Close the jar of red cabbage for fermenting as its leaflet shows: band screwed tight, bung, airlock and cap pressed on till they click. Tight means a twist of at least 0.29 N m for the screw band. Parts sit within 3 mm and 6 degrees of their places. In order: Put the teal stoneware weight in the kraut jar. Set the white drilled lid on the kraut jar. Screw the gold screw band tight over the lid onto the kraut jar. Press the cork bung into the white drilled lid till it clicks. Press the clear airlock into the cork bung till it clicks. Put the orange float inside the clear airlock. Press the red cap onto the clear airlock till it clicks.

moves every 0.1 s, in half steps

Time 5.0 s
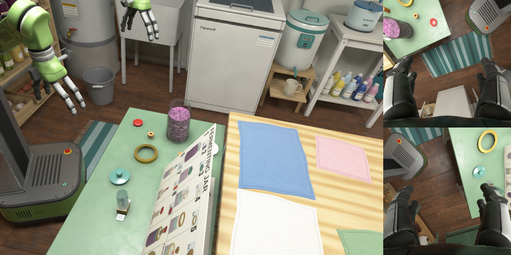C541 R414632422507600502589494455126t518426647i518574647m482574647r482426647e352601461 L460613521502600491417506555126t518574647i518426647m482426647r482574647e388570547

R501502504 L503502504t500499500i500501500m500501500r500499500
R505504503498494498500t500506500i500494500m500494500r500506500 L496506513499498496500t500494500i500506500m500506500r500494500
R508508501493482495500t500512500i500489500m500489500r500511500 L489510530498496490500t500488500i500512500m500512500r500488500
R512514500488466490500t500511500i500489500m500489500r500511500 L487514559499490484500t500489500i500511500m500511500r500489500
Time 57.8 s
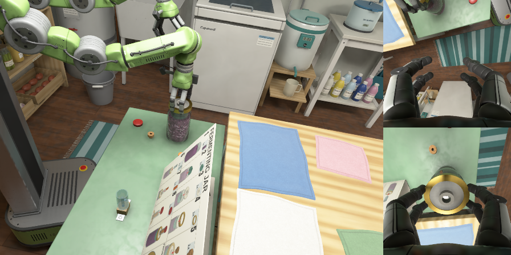C541 R508654463499600500534500594076t518453646i518545646m482545646r482453646e434605447 L493616519524597494411524539060t518538647i518463646m482463646r482537646e407587527

R493510497498612500500
R493510497498612502500
R493510497500612502500
R493510497500612500500
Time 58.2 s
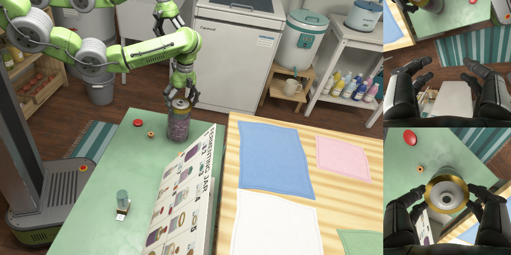C541 R508654463500600500591500541076t518453646i518545646m482545646r482453646e434606447 L493616519524597494411524539060t518538647i518463646m482463646r482537646e407587527

R493510497498608500500
R493508497498588502500
R493508497500564502500
R494502499500536500500
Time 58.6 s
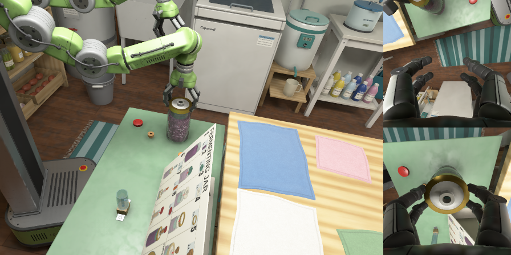C541 R508655463500600500598500478076t518453646i518545646m482545646r482453646e434607447 L493616519524597494411524539060t518538647i518463646m482463646r482537646e407587527

R496498499500512498500
hold
R496498499
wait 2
Rt500511500i500483499m500483499r500517499
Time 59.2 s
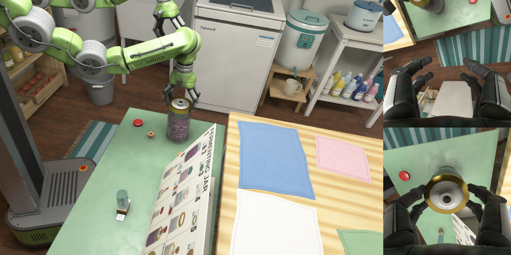C541 R508654463500600500596500473077t519453646i518545647m482546646r482453646e434608447 L493616519524597494411524539060t518538647i518463646m482463646r482537646e407587527

Rt500501500i500500501m500500501r500500501
Rt500499500i500501500m500501500r500499500
Rt500499500i500501500m500501500r500499500
Rt500498500i500501500m500501500r500498500
Rt500497500i500502500m500502500r500498500
R498498500t500493500i500508500m500508500r500493500
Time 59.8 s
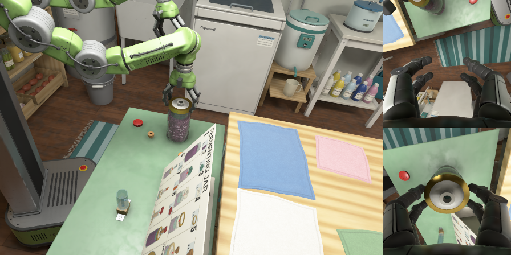C541 R508654462500600500596500473082t519450646i518549647m482549647r482450647e433608447 L493616519524597494411524539060t518538647i518463646m482463646r482537646e407587527

Rt500495500m500507500r500495500
Ri500504500m500504500
hold
hold
hold
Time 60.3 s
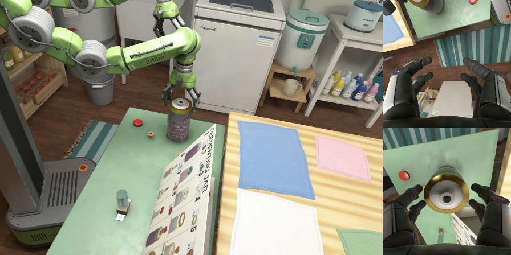C541 R508654462500600500596500473094t519445647i518555647m482555647r482445647e434608447 L493616519524597494411524539060t518538647i518463646m482463646r482537646e407587527

R496498501500486500500
R496498501500460500500
R498498500500432500500
R498498500500410500500
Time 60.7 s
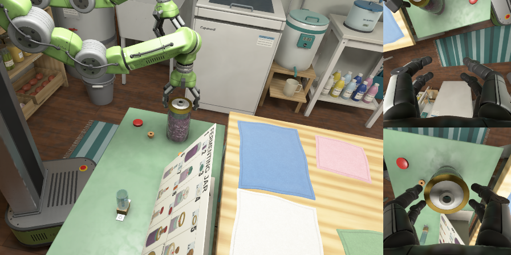C541 R508654463500600500600500508094t519445647i518555647m482555647r482445647e434607447 L493616519524597494411524539060t518538647i518463646m482463646r482537646e407587527

R496498499500398500500
R496498499500392500500
R498498500500392500500
R498498500500392500500
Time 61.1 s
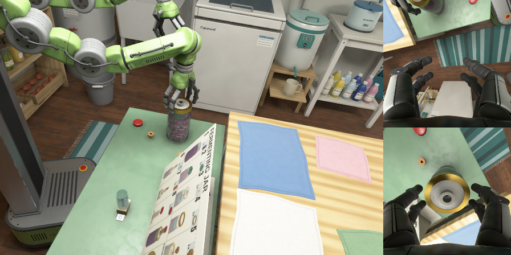C541 R508654462500600500564500577094t519445647i518555647m482555647r482445647e433606447 L493616519524597494411524539060t518538647i518463646m482463646r482537646e407587527

R496498501500392500500
R496498501500392500500
R498498500500392500500
R498498500500392498500
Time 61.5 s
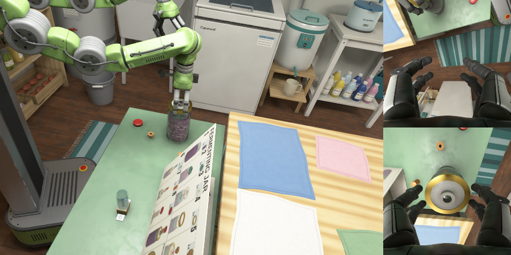C541 R508654462500600500490500600094t519445647i518555647m482555647r482445647e433604447 L493616519524597494411524539060t518538647i518463646m482463646r482537646e407587527

R498498500500392498500
R496498501500392500500
R496498501500392500500
R496498501500392500500
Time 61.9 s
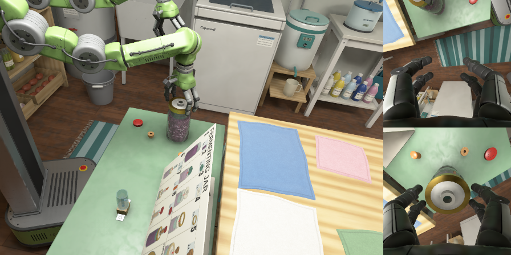C541 R508655462500600501422499563094t519445647i518555647m482555647r482445647e433603447 L493616519524597494411524539060t518538647i518463646m482463646r482537646e407587527

R498498500500392500500
R498496500500392498500
R496498501500392498500
R496498501500392500500
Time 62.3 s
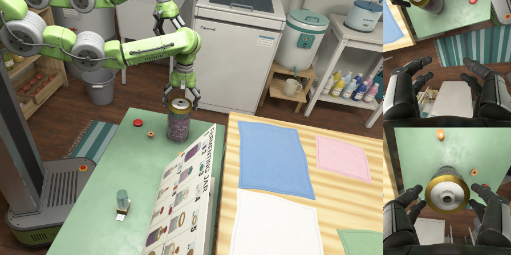C541 R508655462500600500401500488094t519445647i518555647m482555647r482445647e432601447 L493616519524597494411524539060t518538647i518463646m482463646r482537646e407587527

R498498500500392500500
R498496500500392498500
R496498501500392498500
R496498501500392500500
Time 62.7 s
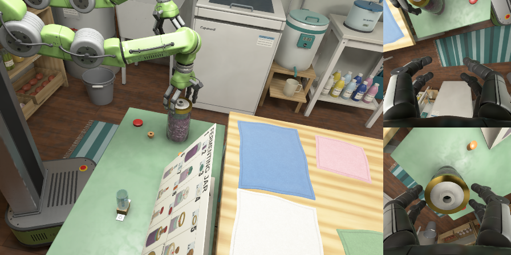C541 R508654462500600500431500427094t519445647i518555647m482555647r482445647e432598447 L493616519524597494411524539060t518538647i518463646m482463646r482537646e407587527

R496498501500392500500
R498498500500392500500
R498498500500392500500
R498498500500392498500
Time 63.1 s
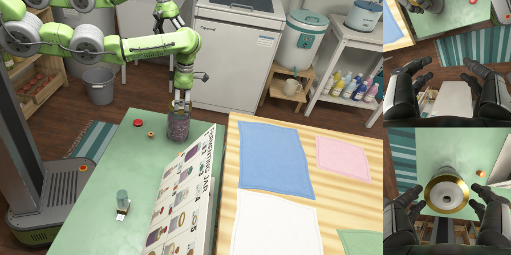C541 R508654462500600500514500401094t519445647i518555647m482555647r482445647e432595447 L493616519524597494411524539060t518538647i518463646m482463646r482537646e407587527

R496498501500404498500
R496498501500426500500
R498498500500454500500
R498498500500480500500
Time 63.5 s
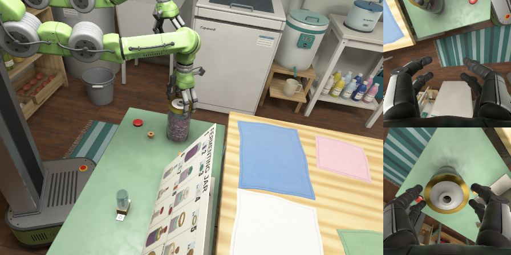C541 R508655462500600500558500418094t519445647i518555647m482555647r482445647e432593447 L493616519524597494411524539060t518538647i518463646m482463646r482537646e407587527

hold
R498498500500500500500
hold
Rt500508500i500496500m500495500r500506500
Ri500490500m500490500r500511500
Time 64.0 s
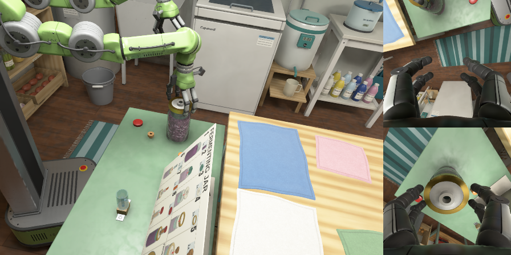C541 R508654462500600500558500419088t519449647i518553647m482552647r482448647e432593447 L493616519524597494411524539060t518538647i518463646m482463646r482537646e407587527

R496498501i500489500m500489500r500511500
Rt500497500i500496500m500496500r500499500
R496502499t500501500i500494500m500493500r500508500
R494508499t500515499i500475497m500474497r500527497
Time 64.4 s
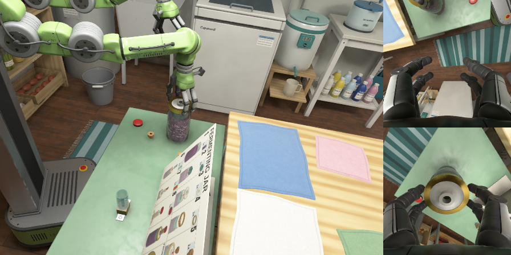C541 R508655462500600500558500419081t519450647i518547647m482547647r482451646e432593446 L493616519524597494411524539060t518538647i518463646m482463646r482537646e407587527

R492512499t500529496i500458490m500458490r500545490
R490516500t500532495i500453487m500453487r500550487
R490520500
R490524500
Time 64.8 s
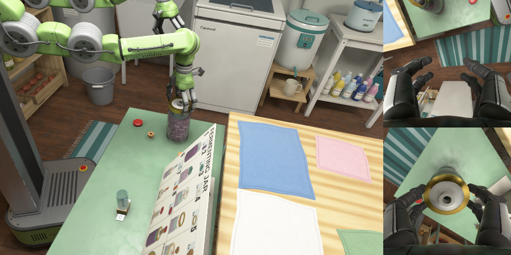C541 R508655462501600500558499419076t520453646i518546646m482546646r482453646e432594446 L493616519524597494411524539060t518538647i518463646m482463646r482537646e407587527

R488528498t499528496i500456489m500455489r500546489
Ri500457489m500457489r500545490
R488530498t499527497i500458490m500458490r500544491
Rt499526497r500543491
R488532498499512504500i500459491m500459491
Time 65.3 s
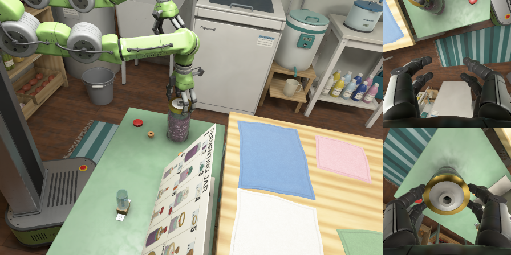C541 R508655462502600500557499418077t519453646i518546646m482546646r482453646e432594446 L493616519524597494411524539060t518538647i518463646m482463646r482537646e408587527

R488532498499536504500r500542492
R488532498500562502500t499525497i500460491
R488532498500584502500
R488532498501596504500
